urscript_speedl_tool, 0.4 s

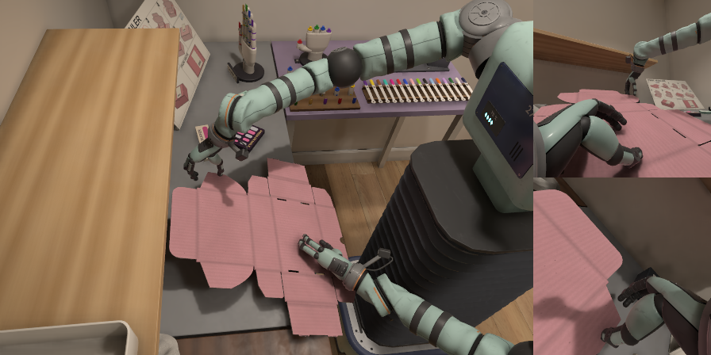R -110 737 606, 11 99 1, -99 11 -11, 47, tips 13 9 105, 18 69 105, 4 69 105. L 160 822 471, -34 47 81, 86 50 7, 41, tips 15 -13 104, 17 -67 105, 3 -67 105. Base. Camera 837, 4 77 63, 100 -5 0

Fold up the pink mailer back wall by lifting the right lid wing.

speedl(in_tool([0.040, -0.057, -0.013, 0.00, 0.00, 0.00]), a=5) # right
rq_move(107) # right
set_thumb([0.000, 0.000, 0.000]) # right
set_index([0.000, 0.000, 0.000]) # right
set_middle([0.000, 0.000, 0.000]) # right
speedl(in_tool([-0.001, 0.000, -0.001, 0.00, 0.00, 0.00]), a=5) # left
rq_move(171) # left
set_thumb([0.037, -0.060, 0.003]) # left
set_index([0.000, 0.023, -0.003]) # left
set_middle([0.006, 0.004, -0.003]) # left
set_base([0.000, 0.000, 0.000])
